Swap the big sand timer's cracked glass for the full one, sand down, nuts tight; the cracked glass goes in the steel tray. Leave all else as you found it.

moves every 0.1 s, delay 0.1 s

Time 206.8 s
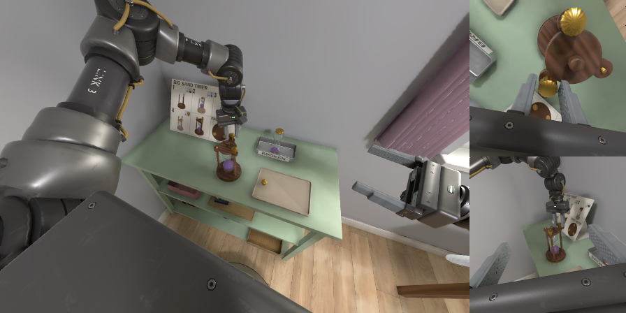C549 R568566303424507565564492576110e638604217 L495613378500600500406500467032e445517352

L499500500500441500500
L500500500500441500500
L500500500500441500500
L500500500500441500500
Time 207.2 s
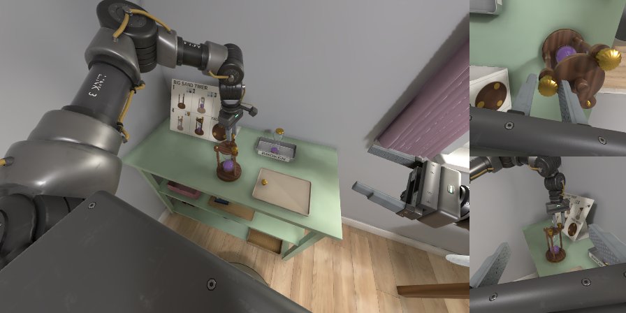C549 R568566303424507565564492576110e638604216 L495613378500600500459500409032e443522354

L500500500500440500500
L500500500500440500500e499503501
L500500500500441500500e501499500
L500500499500441500500e499497499
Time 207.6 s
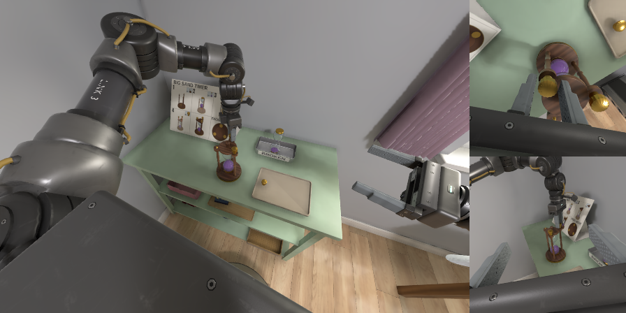C549 R568566303424507565564492576110e638604216 L495613378500600500540500408032e442525355

L500500499500441500500e500497499
L500500500500441500500
L500500500500440500500e502499500
L500500500500441500500
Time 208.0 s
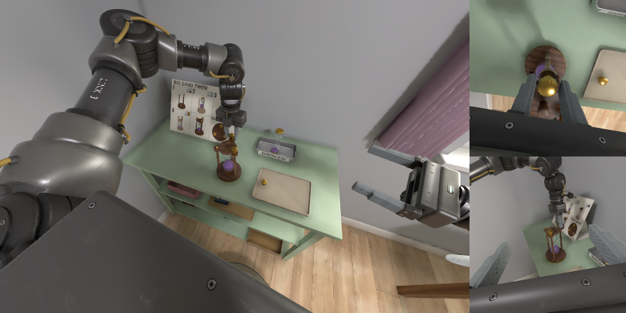C549 R568566303424507565564492576110e638604217 L495613378500600500595500468032e442525355

L500499500500441500500e500500500
L500500499500441500500e501500500
L500500500500441500500e500500500
L500500500500441500500e500497499
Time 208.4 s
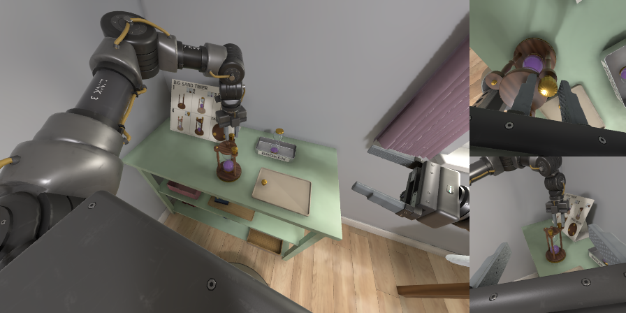C549 R568566303424507565564492576110e638604216 L495613378500600500587500549032e442525355

L499500500500441500500
L500500500500440500500e500500500
L500500500500441500500e501499500
L500500500500441500500
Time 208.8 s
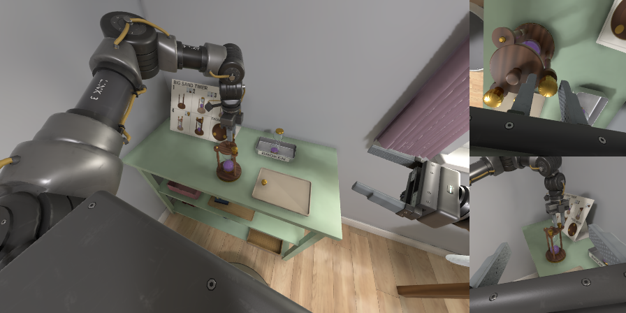C549 R568566303424507565564492576110e638604217 L495614378500600500522500598032e442525355

L500500499500441500500e501500500
L499500500500440500500e499498499
L500499500500441500500e500497499
L500500500500441500500e500500500
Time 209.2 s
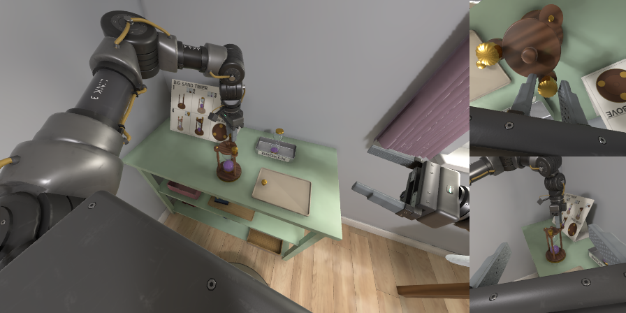C549 R568566303424507565564492576110e638604216 L495613378500600500442500581032e442525355

L500500500500445500500
L500500500500465500500
L500500500500486500500
hold
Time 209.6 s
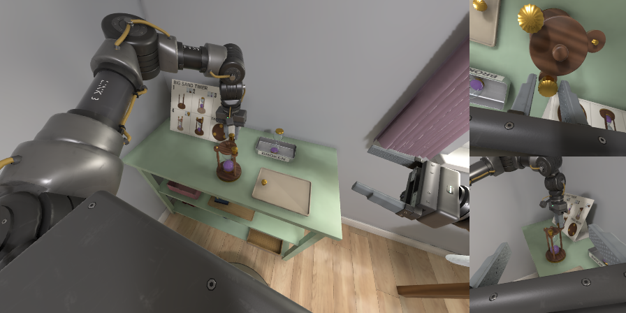C549 R568566303424507565564492576110e638604216 L495614378500600500403500524032e442526355

L500500500500500499490
hold
L500500500500500500500
hold
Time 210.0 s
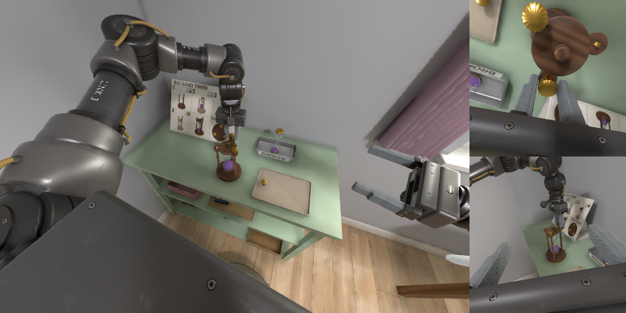C549 R568566303424507565564492576110e638604216 L495614378500600500402500522025e441526355

hold
L500500500500500500497
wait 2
L500500500500523500500e502493498
L500500500500547500500
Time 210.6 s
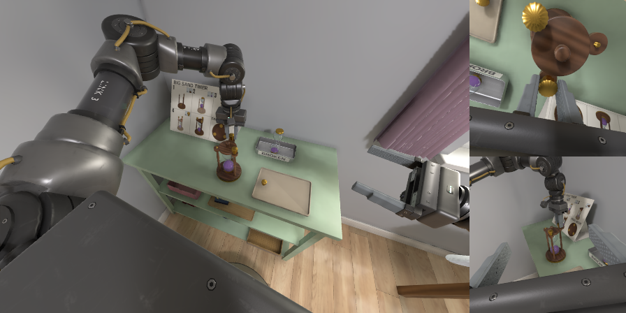C549 R568566303424507565564492576110e638604216 L495614378500600500402500521024e442526355

L500500500500558500500
L500500500500559500500
L500500500500559500500e504488496
L499500500500560500500
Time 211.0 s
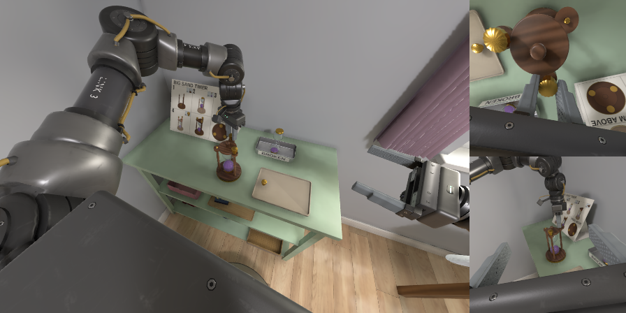C549 R568566303424507565564492576110e638604217 L495614378500600500440500580024e442523354

L499500500500559500500e501496499
L499500500500559500500
L499500500500559500500e500501500
L499500500501559500500
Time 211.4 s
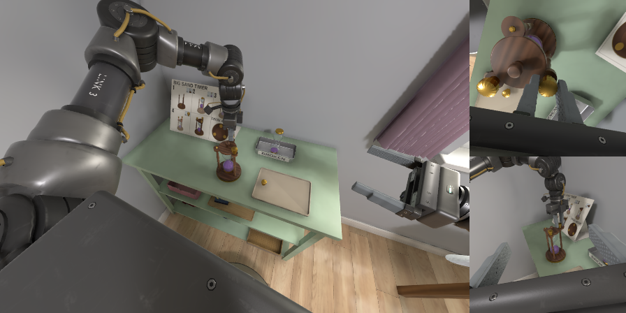C549 R568566303424507565564492576110e638604216 L495614378500600499520500598024e443520354

L500500500501559500500e500501500
L500500500500559500500
L500500500500559500500e500502501
L500500500500560500500
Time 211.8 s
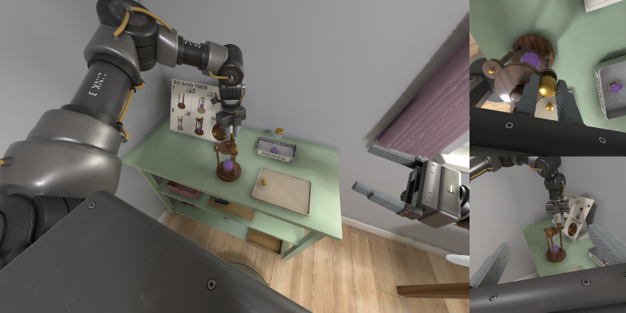C549 R568566303424507565564492576110e638604217 L495613378500600500586500551024e444520353

L500500500500559500500e500500500
L500500500500559500500e499502501
L500500500500559500500
L500500500500560500500e499500500
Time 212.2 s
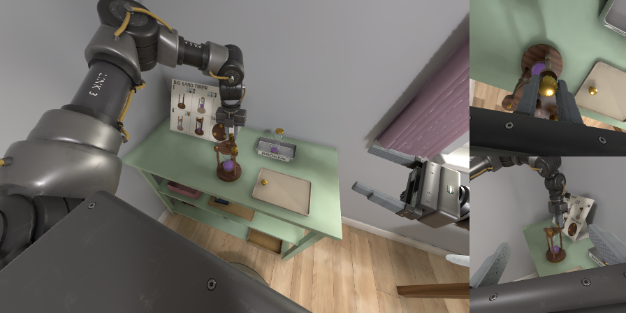C549 R568566303424507565564492576110e638604216 L495614378500600500596500471024e444520354

L500500500500560500500
L500500500500559500500e498501500
L500500500500558500500
L500500500500559499500e498502501
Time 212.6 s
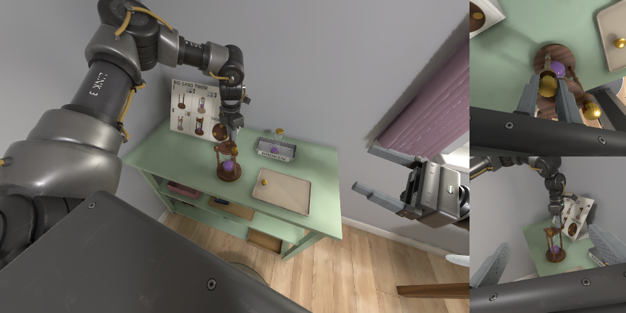C549 R568566303424507565564492576110e638604216 L495614378499600500542500409024e444520353

L500500500500560500500e498500500
L500500500500560500500
L500500500500559500500e500501500
L500500500500559500500
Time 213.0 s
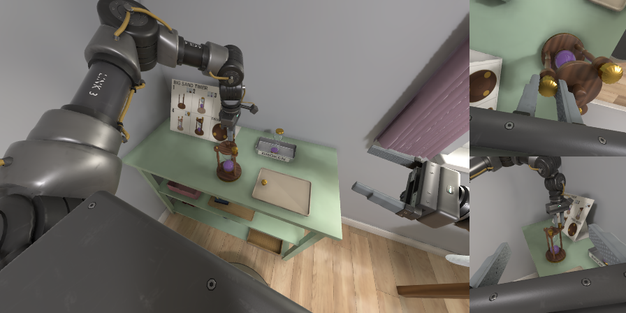C549 R568566303424507565564492576110e638604216 L495614378500600500461500408024e444520353

L500500500500559500500
L500500500500556500500
L500499500500536500500
L500499500500515500500
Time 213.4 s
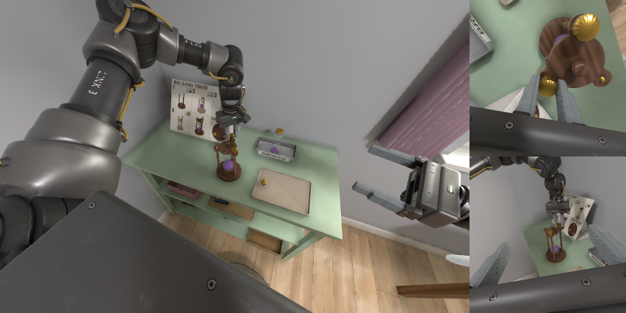C549 R568566303424507565564492576110e638604217 L495614378500600500406500465024e445518353

hold
hold
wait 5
L500498500500500500508
hold
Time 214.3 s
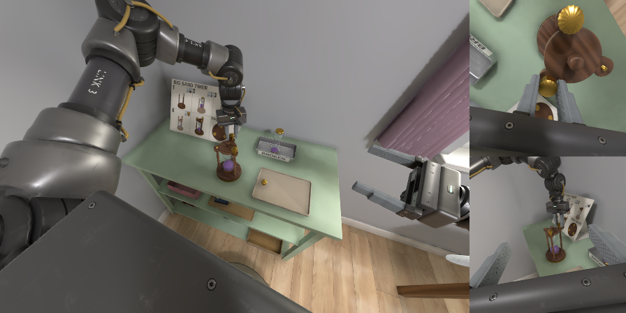C549 R568566303424507565564492576110e638604217 L495614378500600500402500478024e445517352

hold
L500499499
L500500499500487500500
L500501500500465500500
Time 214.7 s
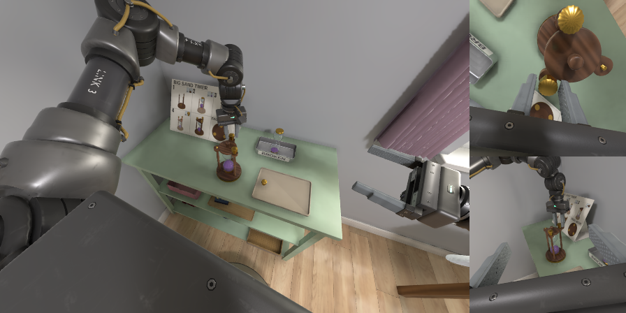C549 R568566303424507565564492576110e638604217 L495613378500600500402500478032e445517352

L499501500500448500500
L500501500500442500500
L500500500500441500500
L500500500500441500500
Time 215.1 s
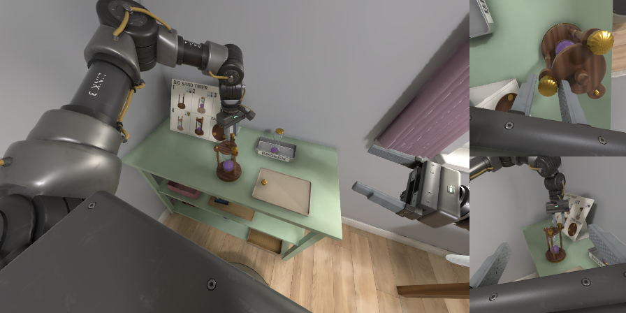C549 R568566303424507565564492576110e638604216 L495613378500600500434500425032e443521354

L500499500500441500500
L500500500500441500500e496507502
L500500499500440500500e498500500
L500500499500440500500
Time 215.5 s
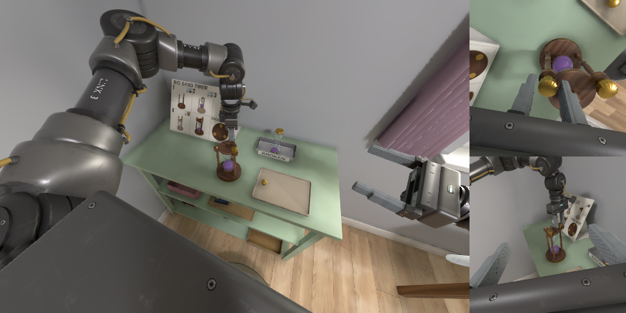C549 R568566303424507565564492576110e638604216 L495613378500600500511500401032e442525355

L500500499500441500500e500500500
L500500500500441500500e499497499
L500500501500441500500
L500500500500441500500e501497499
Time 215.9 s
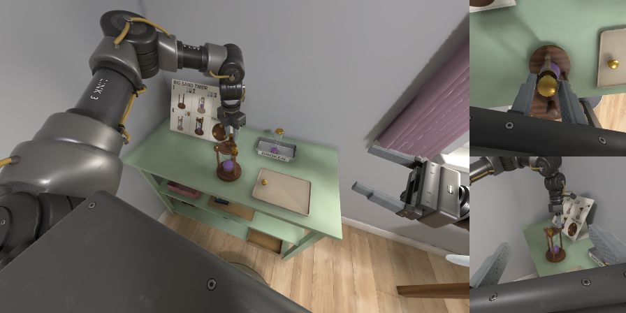C549 R568566303424507565564492576110e638604216 L495613378500600500581500441032e442525355

L499500500500441500500
L500499500500441500500e500500500
L500500499500440500500e500500500
L500500500500441500500
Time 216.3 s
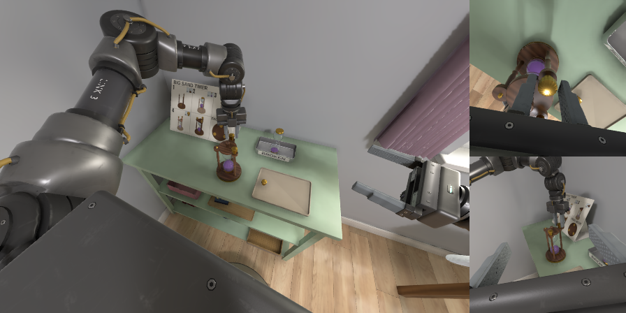C549 R568566303424507565564492576110e638604217 L495613378500600500598500521032e442525355

L500500500500441500500e501499500
L500500500500441500500
L500499500500441500500e501497499
L500500500500441500500e499498499
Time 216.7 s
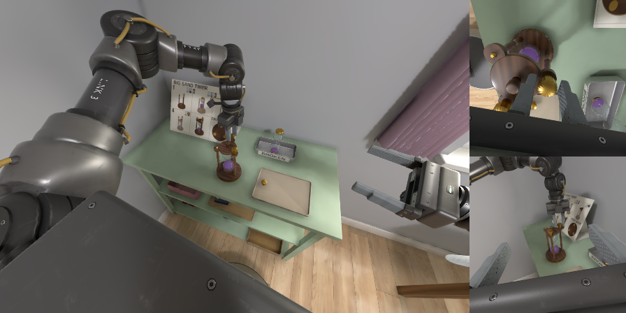C549 R568566303424507565564492576110e638604216 L495614378500600500550500586032e442525355

L500499500500441500500
L500500499500441500500e500500500
L499501500500440500500
L499500500500441500500e501497499
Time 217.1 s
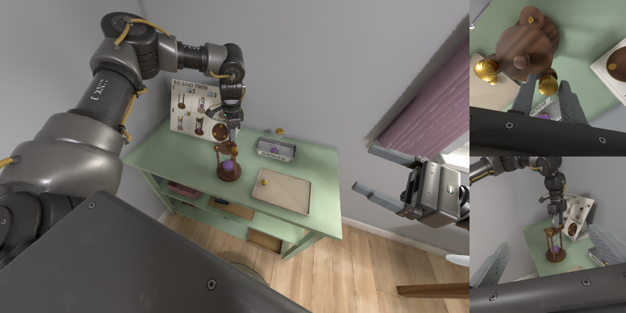C549 R568566303424507565564492576110e638604216 L495613378500600500469500595032e442525355

L500500500500440500500e500497499
L500499500500441500500
L500500499500454500500
L500500500500476499500
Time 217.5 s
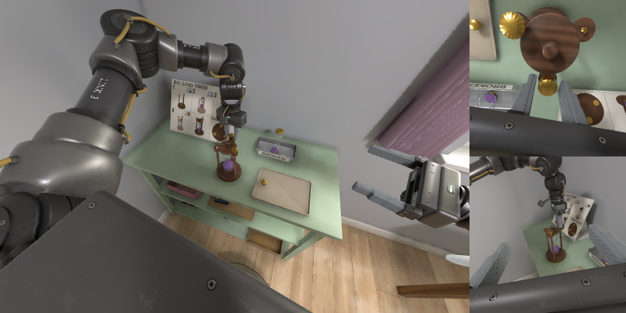C549 R568566303424507565564492576110e638604217 L495613378500600500409499541032e442525355

hold
L500500500500499500500
L500500499500500500490
hold
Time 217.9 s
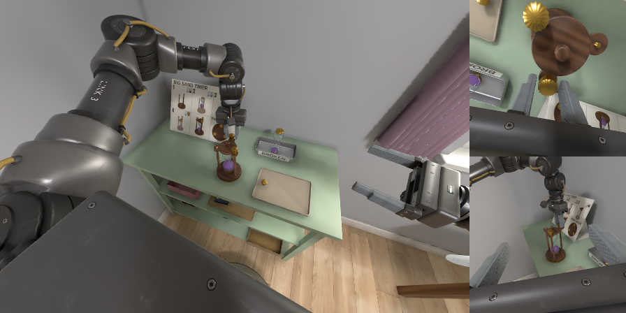C549 R568566303424507565564492576110e638604216 L495613378500600500402500520032e441527355

hold
hold
hold
L500500500500500500497
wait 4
L500501500
hold
hold
L500501500500523500500
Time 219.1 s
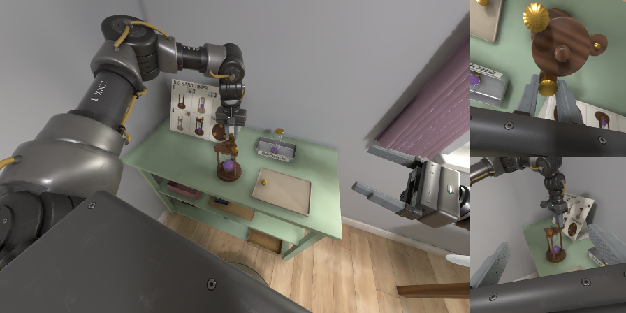C549 R568566303424507565564492576110e638604217 L495613378500600500402500520024e441527356

L500501500500547500500e504492498
L500501500500559500500
L500501500500560500500
L500501500500560501500e506488496
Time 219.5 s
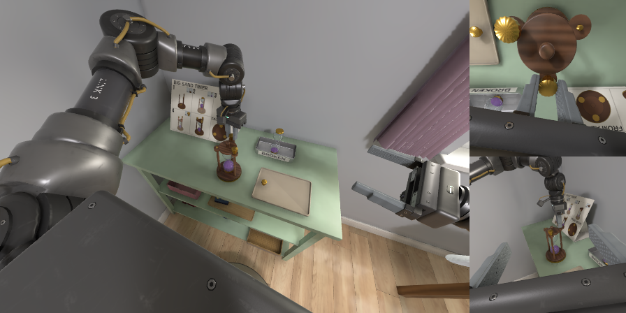C549 R568566303424507565564492576110e638604217 L495614378500600500425500566024e442524355

L500501500500559501500
L500501500500560500500
L500501500500559500500e500499500
L500501500500560500500
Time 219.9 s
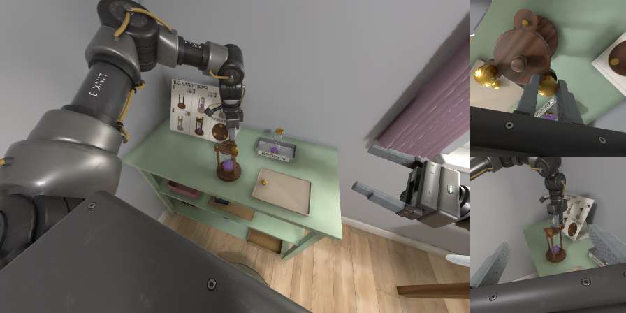C549 R568566303424507565564492576110e638604217 L495613378500600500498500600024e443520354

L500501500500559500500e500502501
L500501500500559500500
L500501500500559500500e499503501
L500501500500559500500
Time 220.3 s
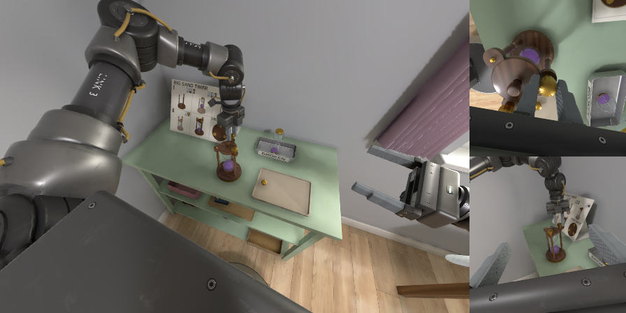C549 R568566303424507565564492576110e638604216 L495614378500600500573500568024e444520354

L500501500500559500500e499503501
L500501500500560500500
L500501500500560500500e499501500
L500501500500560500500
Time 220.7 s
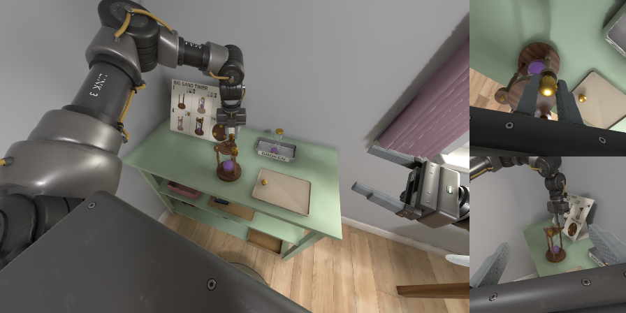C549 R568566303424507565564492576110e638604216 L495614378500600500600500492024e444520354

L500501500500559500500e500500500
L500501500500559500500e499502501
L500501500500559500500
L500501500500559500500e498501500
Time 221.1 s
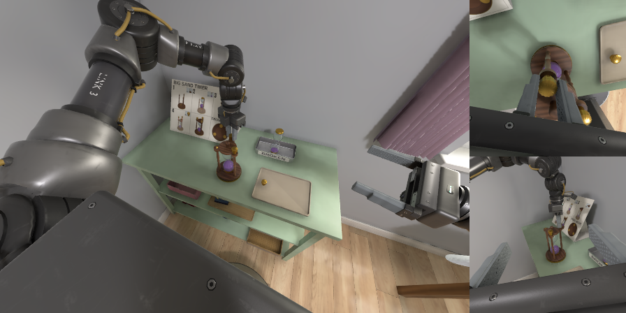C549 R568566303424507565564492576110e638604216 L495614378500600500561500420024e444520354

L500501500500560500500
L500501500500560500500e498503501
L500501500500559500500
L500501500500559500500e498503501
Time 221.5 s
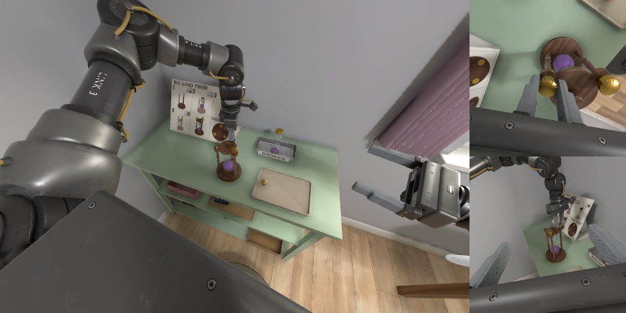C549 R568566303424507565564492576110e638604217 L495614378500600500481500402024e444520353

L500501500500560500500
L500501500499559500500
L500501500500555500500
L500501500500536500500
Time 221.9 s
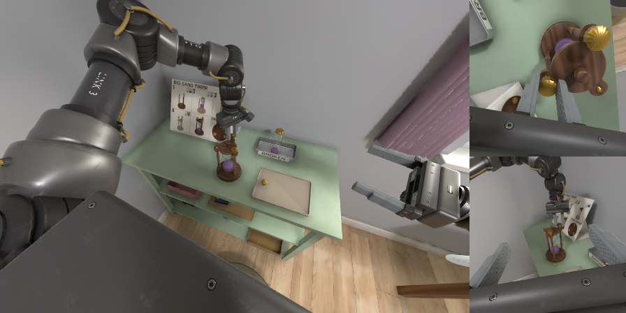C549 R568566303424507565564492576110e638604217 L495614378500600500415500448024e444519353

L500501500500515500500
hold
hold
L500501500500499500508
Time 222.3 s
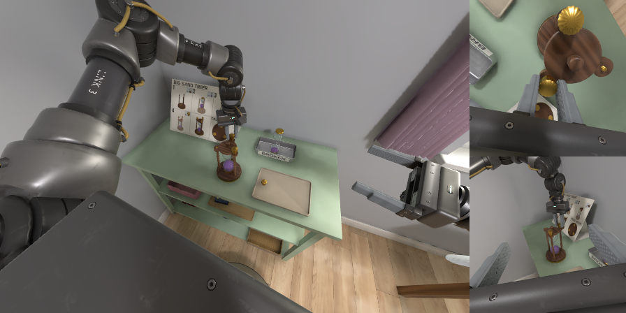C549 R568566303424507565564492576110e638604217 L495614378500600500402500478024e445518353

hold
hold
hold
L500499500500496500500
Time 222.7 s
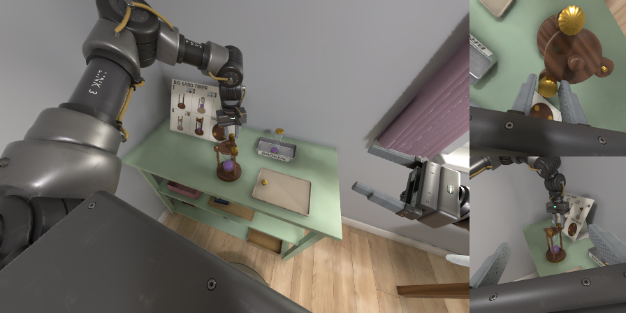C549 R568566303424507565564492576110e638604216 L495614378500600500403500478032e445518353

L500499500500477500500
L500500500500456500500
L499500500500444500500
L499500500500441500500
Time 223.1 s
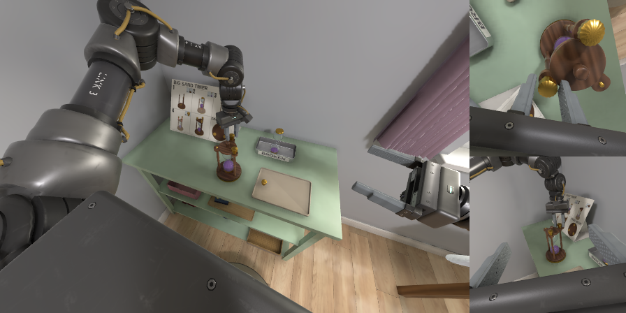C549 R568566303424507565564492576110e638604217 L495614378500600500419500441032e444519353

L500500500500441500500
L500500500500441500500
L500500500500440500500
L500500500500440500500e499504501
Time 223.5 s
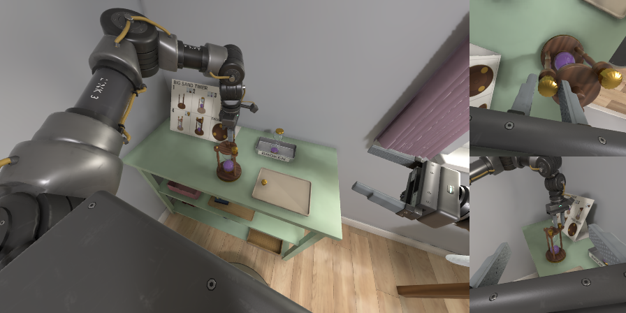C549 R568566303424507565564492576110e638604217 L495614378500600500490500401032e442524355

L500500500500441500500e500500500
L500499500500441500500e500499500
L500500499500441500500e501499500
L500500500500440500500
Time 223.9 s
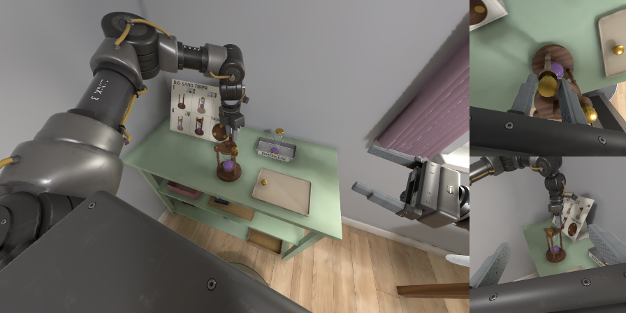C549 R568566303424507565564492576110e638604216 L495614378500600500567500426032e442526355

L500500500500440500500e501498499
L500500500500441500500
L500500500500441500500e501497499
L500500499500440500500e501498500
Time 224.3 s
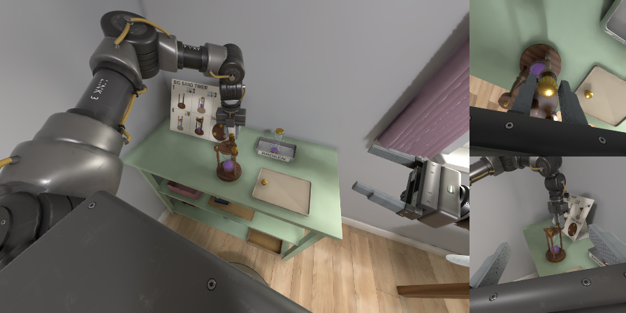C549 R568566303424507565564492576110e638604217 L495614378500600500600500499032e442525355

L500499500500440500500
L499500500500441500500e500500500
L500501500500441500500
L500500500500441500500e501497499
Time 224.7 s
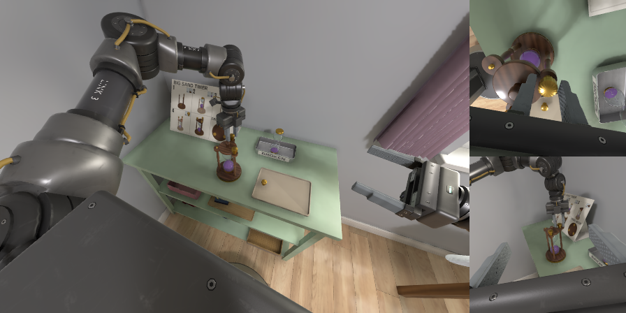C549 R568566303424507565564492576110e638604216 L495614378500600500567500574032e442526355

L500500500500441500500e502499500
L500499500500441500500e501499500
L500500499500441500500e501500500
L500500500500441500500
